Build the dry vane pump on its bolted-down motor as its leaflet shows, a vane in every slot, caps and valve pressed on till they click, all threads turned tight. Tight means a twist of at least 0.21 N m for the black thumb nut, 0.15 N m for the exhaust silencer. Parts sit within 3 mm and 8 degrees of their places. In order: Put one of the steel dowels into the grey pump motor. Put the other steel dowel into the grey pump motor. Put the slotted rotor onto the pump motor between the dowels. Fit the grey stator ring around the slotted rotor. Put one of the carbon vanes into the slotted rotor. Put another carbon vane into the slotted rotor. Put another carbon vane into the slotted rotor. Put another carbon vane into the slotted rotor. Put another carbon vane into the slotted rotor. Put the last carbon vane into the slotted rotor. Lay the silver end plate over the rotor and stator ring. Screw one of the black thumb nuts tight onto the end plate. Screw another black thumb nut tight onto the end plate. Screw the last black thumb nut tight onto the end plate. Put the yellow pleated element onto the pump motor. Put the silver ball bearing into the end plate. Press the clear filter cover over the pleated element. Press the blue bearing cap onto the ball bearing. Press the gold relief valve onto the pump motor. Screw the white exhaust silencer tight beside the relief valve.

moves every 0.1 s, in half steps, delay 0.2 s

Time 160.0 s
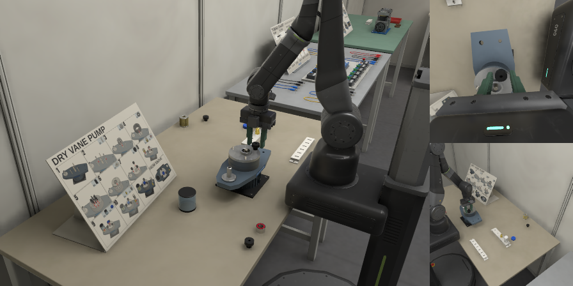C529 R535669544500600500586500450037e569528519

R496472451500474500500
R493490437500452500511
R493504443500432500500
R494514445498420501500
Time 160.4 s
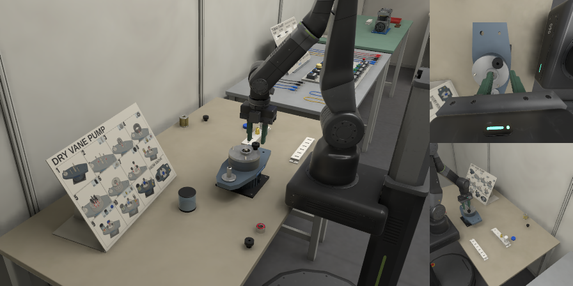C529 R534663535500600501595500468037e579526515

R493522435498414501500
R491528425500414500500
R491530418499416498500
R490528417497416499500
